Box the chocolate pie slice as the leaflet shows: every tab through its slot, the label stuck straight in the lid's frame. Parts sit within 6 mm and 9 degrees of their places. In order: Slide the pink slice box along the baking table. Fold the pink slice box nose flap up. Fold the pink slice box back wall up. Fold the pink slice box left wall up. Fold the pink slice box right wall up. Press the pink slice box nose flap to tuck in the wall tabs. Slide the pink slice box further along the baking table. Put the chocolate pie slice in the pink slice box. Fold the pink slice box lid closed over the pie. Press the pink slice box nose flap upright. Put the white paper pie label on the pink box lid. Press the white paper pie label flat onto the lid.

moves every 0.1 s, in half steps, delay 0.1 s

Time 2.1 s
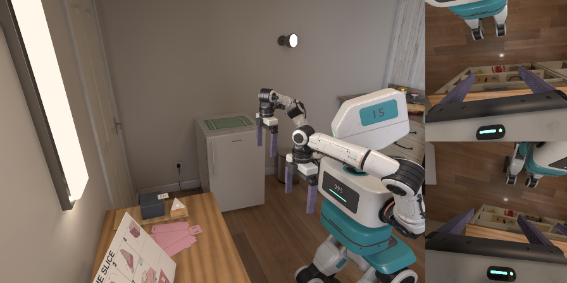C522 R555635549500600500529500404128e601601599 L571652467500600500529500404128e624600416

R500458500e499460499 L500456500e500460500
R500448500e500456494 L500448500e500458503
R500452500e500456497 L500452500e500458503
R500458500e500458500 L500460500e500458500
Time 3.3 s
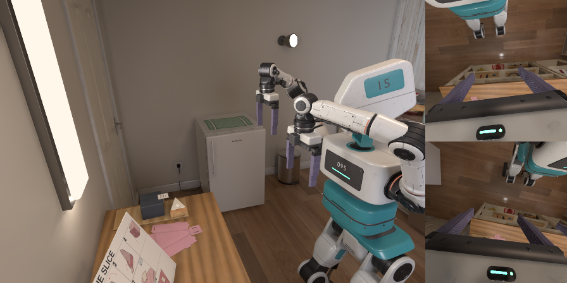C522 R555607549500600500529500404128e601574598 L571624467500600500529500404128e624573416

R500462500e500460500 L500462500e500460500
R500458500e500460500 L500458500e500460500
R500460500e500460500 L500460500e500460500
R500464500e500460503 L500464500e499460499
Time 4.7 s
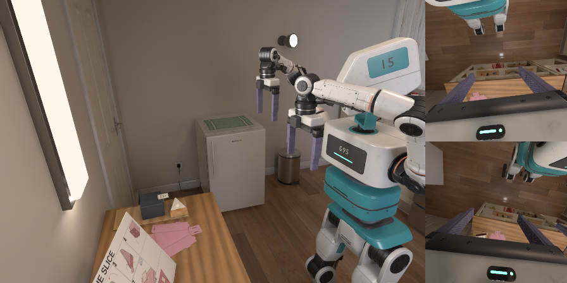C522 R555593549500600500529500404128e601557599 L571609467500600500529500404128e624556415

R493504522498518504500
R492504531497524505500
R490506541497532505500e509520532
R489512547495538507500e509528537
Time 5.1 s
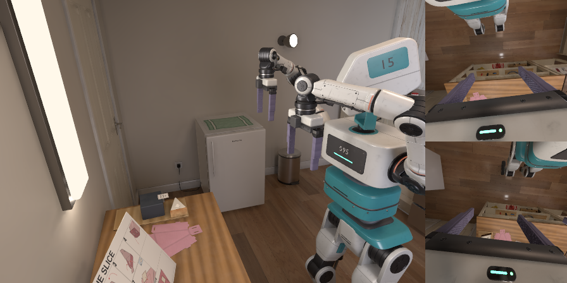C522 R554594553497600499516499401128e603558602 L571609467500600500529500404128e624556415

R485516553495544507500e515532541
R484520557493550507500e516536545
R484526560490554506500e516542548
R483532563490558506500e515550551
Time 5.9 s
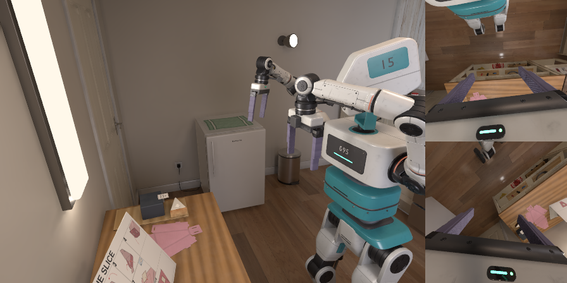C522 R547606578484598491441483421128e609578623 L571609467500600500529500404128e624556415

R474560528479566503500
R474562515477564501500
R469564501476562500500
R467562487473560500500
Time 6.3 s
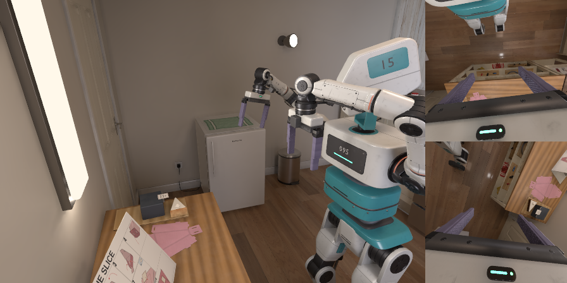C522 R541619584476596485412472462128e608596631 L571609467500600500529500404128e624556415

R465556470473558500500
R463552455473554500500
R458550441470552500500e453582486
R449556422469548498500e443588475
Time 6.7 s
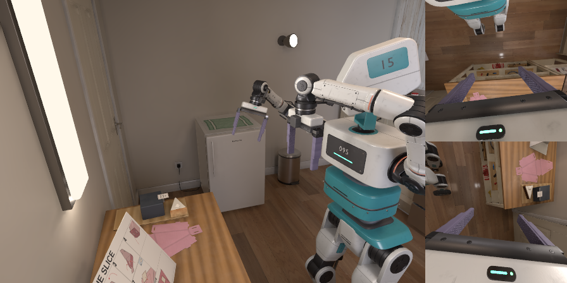C522 R534632578468592478405469509128e601615631 L570609467500600500529500404128e624556416

R441566400468540497500e437580462
R443576387471534494500e439576455
R451576381473526494500e443566451
R462570376478518496500e451558450
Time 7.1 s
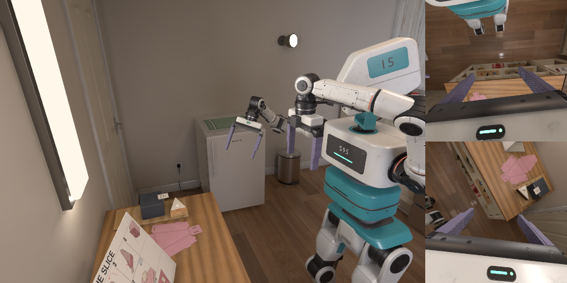C522 R523644561463587469412477541128e587633623 L570609467500600500529500404128e624556416

R475562375479514497500e455552446
R488550375480510499500e461542449
R498540377480506499500e465534451
R506532386482504500500e470530451
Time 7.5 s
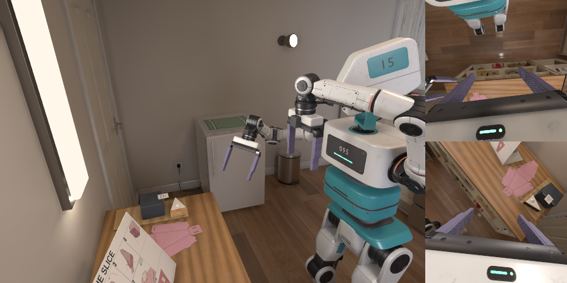C522 R516658533461583460418488556128e576644611 L570609467500600500529500404128e624556416

R512524396484502500500e476526457
R516518406486500499500e477520459
R518512417487500501500e481516463
R518510433490500501500e486512472
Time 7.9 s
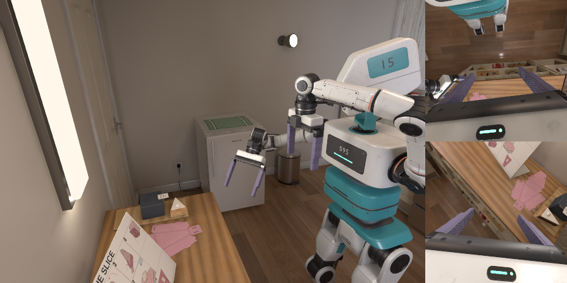C522 R518665509460578451419495559128e570649601 L571609467500600500529500404128e624556416

R516504449490498501500e491508478
R512502465e494506484
R508502479e496506493
R503502492497500500500
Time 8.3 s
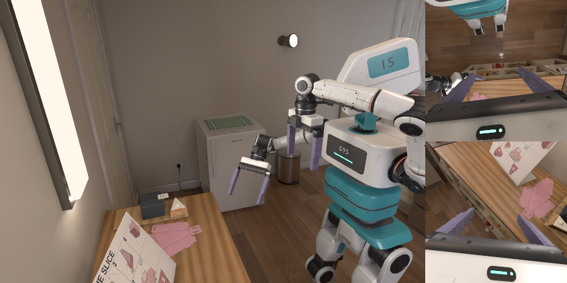C522 R522666494460574445419499559128e567651595 L571609467500600500529500404128e624556416

hold
hold
hold
hold
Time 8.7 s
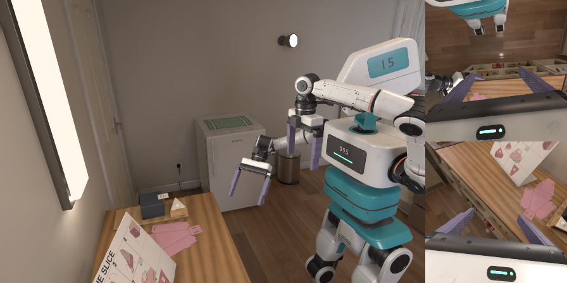C522 R522667493460573445419500559128e567652595 L571609467500600500529500404128e624556416

B507500498
B521500494
R496502498 B536500490
B548499487
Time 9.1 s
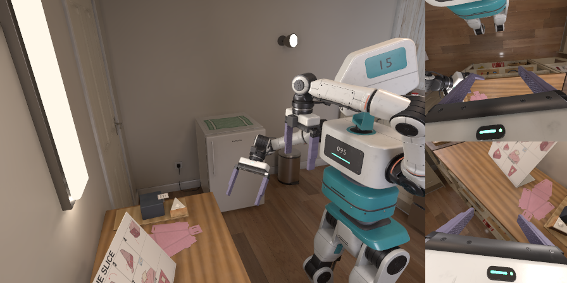C522 R517666493459573445420500560128e564652594 L565609466499600500528500404128e620556415

B555499485
B557499484
B554500485
B546500487
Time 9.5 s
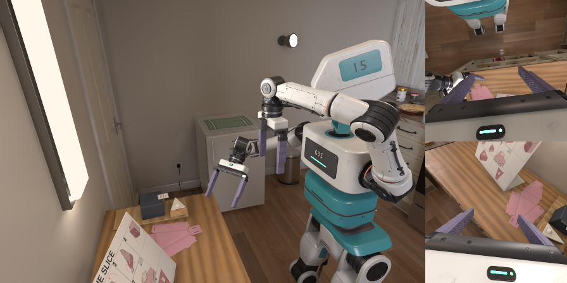C522 R493667493457573447423500563128e546652592 L540609464500600500523500403128e594556410

B535500491
B520499495
hold
hold
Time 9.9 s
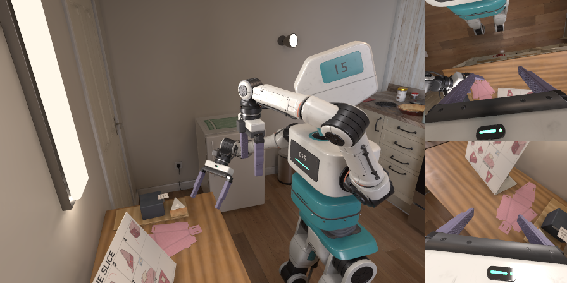C522 R480667493456573448424500565128e533652591 L525610463500600500521500402128e575556408

hold
R500500500
hold
hold
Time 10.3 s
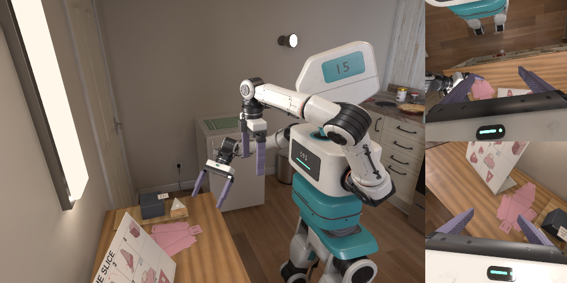C522 R481666493456573448424500565128e534652591 L527609463500600500521500402128e576556408

hold
R465516496500500500473 L492542515514494507489
R429530496500502500460 L484584530526488514478
R414536493500502500460 L481600533530486516500e505528439
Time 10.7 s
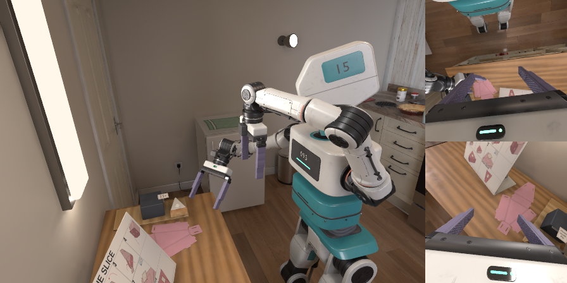C522 R476669493456573448424500565128e533652590 L526615466496600507524507403128e576557406

R415534495500502500460 L484596533532486515467e505528445
R417534496500502500460 L485594535533486513500e500532449
R417536494500502503460 L484596536533486513460e496534456
R417536494500502503460 L482596534533486513467e491534465
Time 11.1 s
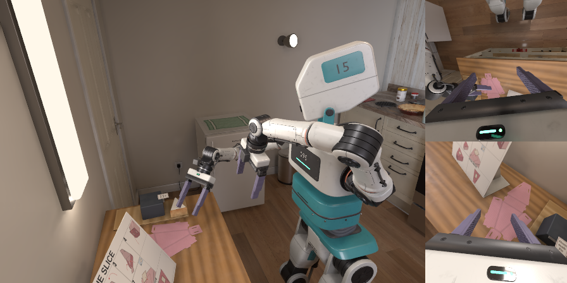C522 R457677492456574449425501566088e530654584 L522637473483594529532533411107e576563394

R418536495500502503460 L482594534533488513478e486532475
R425544497500502500460 L482592534533488513500e481526488
R438554496500502500460 L484588533532488512489e477514510
R463544498500502503460 L490562522522492507500e482498522
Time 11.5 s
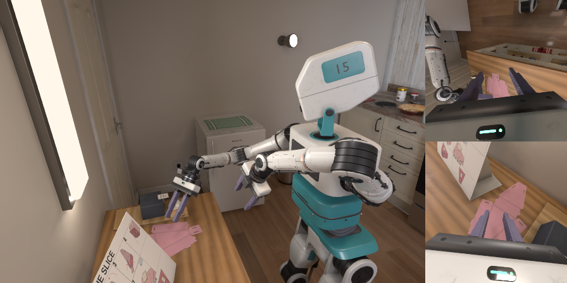C522 R441686491455574449425501567031e526654575 L518657481471582549535557425066e573570389

R487528501 L495534512514496504500e489490523
R499520501 L494522508508498503500e492480534
R499522499 L495524507507498502500e492476542
R499524499 L500526506506498500500e485504513
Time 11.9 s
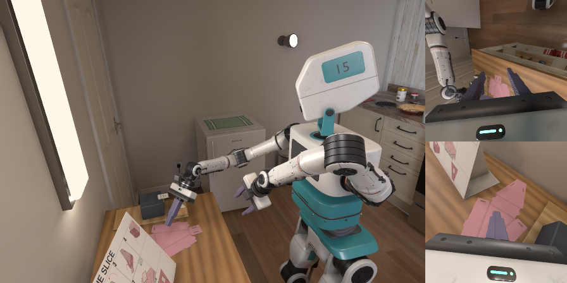C522 R438693491454573449426500567000e526656572 L517666484467576556536565433064e569568394

R500522500 L498524507507498502500e477542475
R500520500 L494520508508498503500e475568453
R499520499 L493518507508496503500e478578448
R500516500 L493514504505496503500
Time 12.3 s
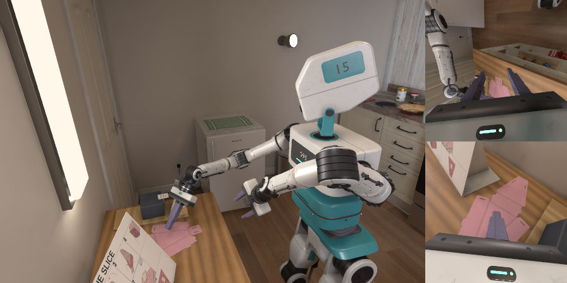C522 R437697491454573450426500567000e527658571 L517671486466572560536569437064e565575391

hold
hold
hold
hold
hold
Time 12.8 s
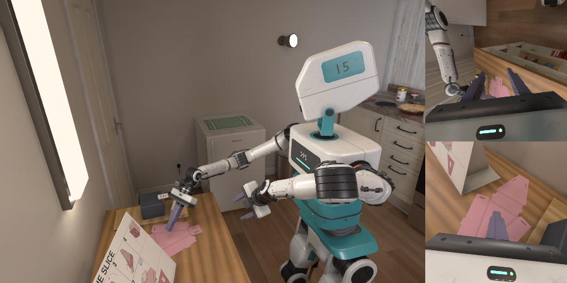C522 R438699491454573450426500567000e527658571 L516672486464571561536571439064e563583386

Le501516489
L501500501e499544472
Le498562464
Le499570463
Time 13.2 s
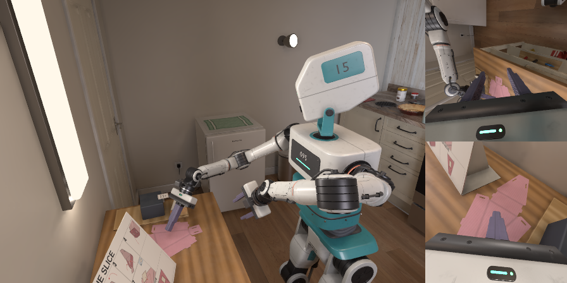C522 R438699491454573450426500567000e527658571 L516672486464571561536571439064e563587384

Le501576467
Le502580472
L500500500e503582476
Le504580483
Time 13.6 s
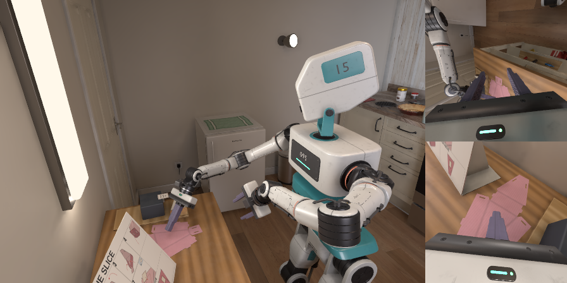C522 R438699491454573450426500567000e527658571 L516672486464571561536571439064e563604377

Le504580489
Le506578492
Le506576500
Le508582503
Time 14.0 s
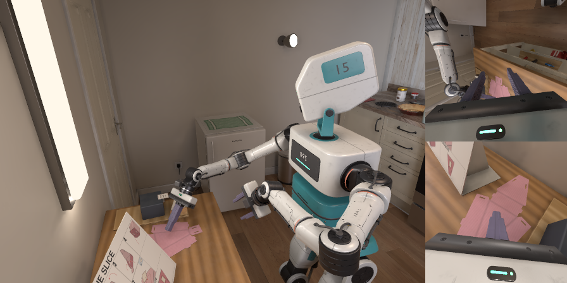C522 R438699491454573450426500567000e527658571 L516672486464571561536570439064e564621374

L500498503e508582509
Le507582517
Le510580520
Le511576525
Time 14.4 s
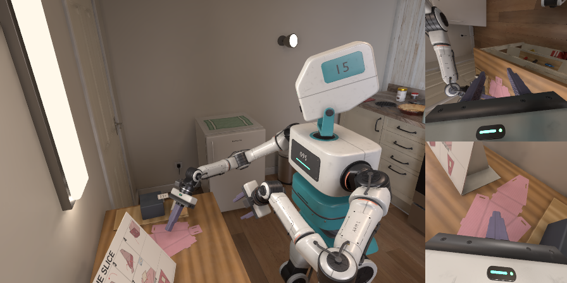C522 R438699491454573450426500567000e527658571 L516672486464571561536570439064e566638376

Le512578532
Le513580539
Le516580548
L500500500500500500500e517576555
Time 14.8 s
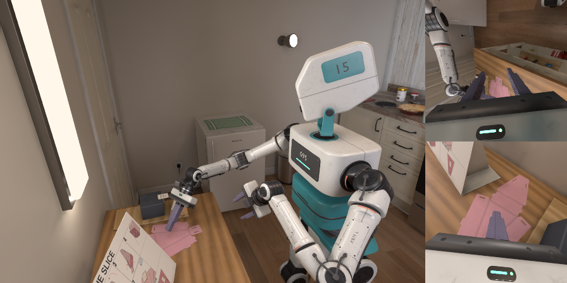C522 R438699491454573450426500567000e527658571 L516672486464571561536571439064e568656383

Le517572562
Le514554552
hold
hold
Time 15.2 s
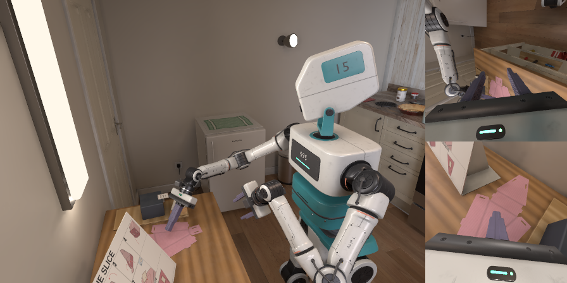C522 R438699491454573450426500567000e527658571 L516672486465571561536571439064e572670395

hold
R499528501
R497554505
R498556507
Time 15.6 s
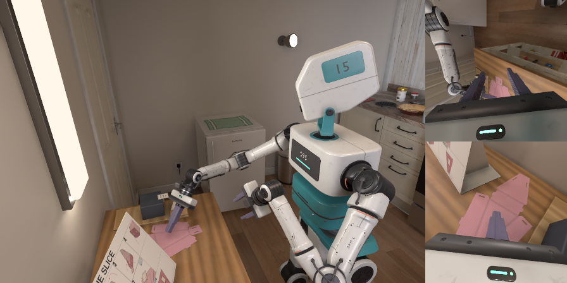C522 R437703491454573450426500567000e528659571 L516672486464571561536571439064e572671396

R500540503
R500520500
R507518502 L499504499503500500500
R535518509 L499516499507500502500
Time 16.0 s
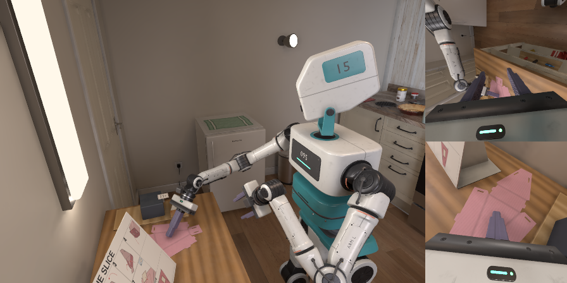C522 R437708491453572449426499567000e529661570 L516672486464571561536571439064e572671396

R568518517 L501528499511500506496
R586520522 L504532499514500509500
R588520521 L504534496514500509494
R588520521503500495500 L503536497515500508500
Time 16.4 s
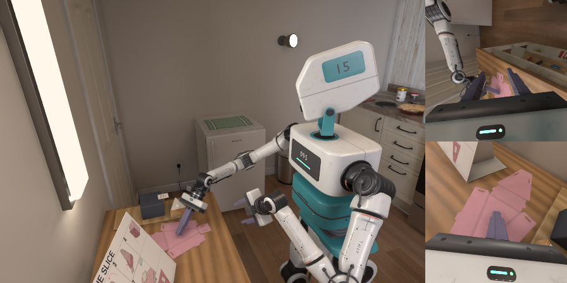C522 R450708494452571449426499568000e535664579 L517678486461563567532577445058e581675393

R589520522 L504536499515500508500
R589520522 L503536497515500508500e564520494
R588520521 L503536497512500508496
R586520522 L504536499512500508500
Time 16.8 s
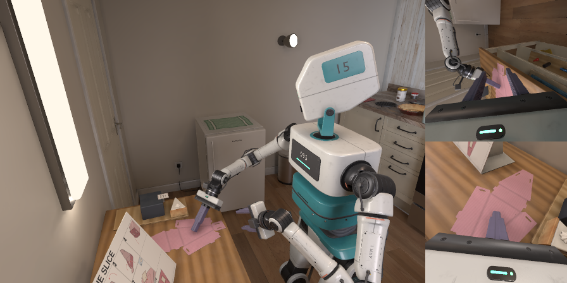C522 R467708499451571449427499568000e545666591 L518686485457553573527585454054e596680390

R589520522 L503534497515500508500
R589520522 L503534497515500508500
R589520522 L503536497514500507496
R589520522 L504536499514500507500
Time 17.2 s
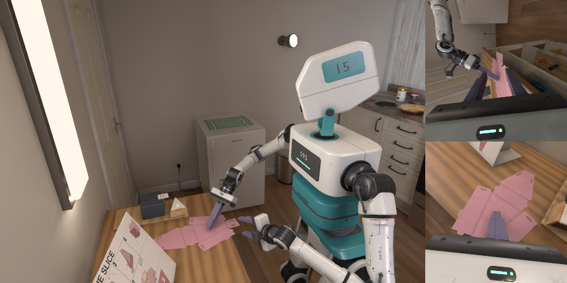C522 R484708503451571449427499568000e554665601 L519693485455542579521591464050e607681388

R585520521 L504532499512498508500
R556520515 L503520497508498506500
R526520509
hold
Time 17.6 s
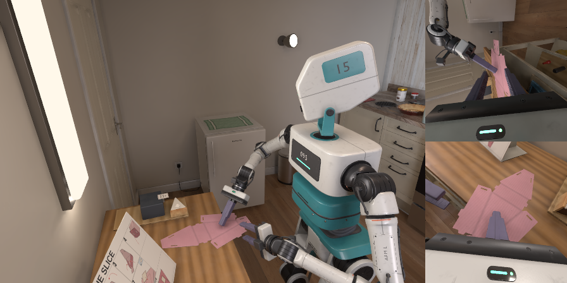C522 R497708506451571449426499568000e562662608 L520699484452534581517594471050e613681387

L499500501
hold
hold
L507526517507492505496
L516550536516486509494
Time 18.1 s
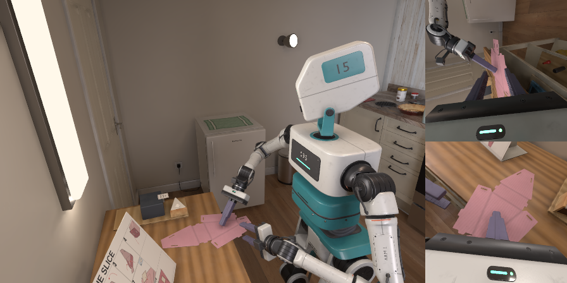C522 R497708506452571449426499568000e562662608 L519699485451533581516594471050e613681387

L509550546516486509500
L493534546511490506500
L480518547505496503500
L473506542
